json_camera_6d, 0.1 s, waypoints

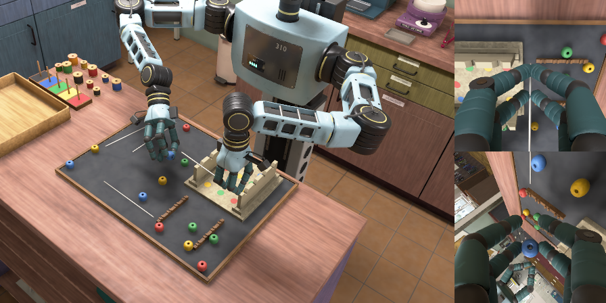R -171 8 1208, 11 97 -22, 38 17 91, 16, tips 18 -16 131, 19 16 131, -19 17 131, -19 -17 131. L 14 84 1114, -4 76 65, -60 50 -62, 0, tips 19 5 129, 19 -4 129, -19 -8 131, -19 8 131. Base. Camera 949, 8 -74 -67
{"right": {"position": [-0.171, 0.008, 1.208], "rotation": [-0.921, 0.182, 0.346, 0.375, 0.165, 0.912], "gripper": 0.016, "thumb": [0.018, -0.016, 0.131], "index": [0.019, 0.016, 0.131], "middle": [-0.019, 0.017, 0.131], "ring": [-0.019, -0.017, 0.131]}, "left": {"position": [0.014, 0.084, 1.114], "rotation": [0.796, 0.417, -0.439, -0.604, 0.499, -0.621], "gripper": 0.000, "thumb": [0.019, 0.005, 0.129], "index": [0.019, -0.004, 0.129], "middle": [-0.019, -0.008, 0.131], "ring": [-0.019, 0.008, 0.131]}, "base": [0.000, 0.000, 0.000]}

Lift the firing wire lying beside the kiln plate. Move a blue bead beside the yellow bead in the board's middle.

{"right": {"position": [-0.171, 0.008, 1.208], "rotation": [-0.921, 0.181, 0.345, 0.374, 0.166, 0.912], "gripper": 0.016, "thumb": [0.019, -0.016, 0.131], "index": [0.019, 0.017, 0.131], "middle": [-0.019, 0.010, 0.129], "ring": [-0.019, -0.009, 0.129]}, "left": {"position": [-0.011, 0.141, 1.138], "rotation": [0.796, 0.417, -0.439, -0.604, 0.499, -0.621], "gripper": 0.000, "thumb": [0.019, 0.005, 0.130], "index": [0.019, -0.003, 0.128], "middle": [-0.019, -0.002, 0.128], "ring": [-0.019, 0.002, 0.128]}, "base": [0.001, 0.000, -0.001]}
